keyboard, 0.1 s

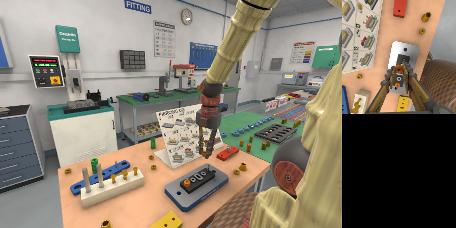R 151 351 592, -1 100 1, 79 1 -61, 23. Base. Camera 496, 0 29 96, 100 -1 0

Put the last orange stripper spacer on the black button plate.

> d5 f9 x22
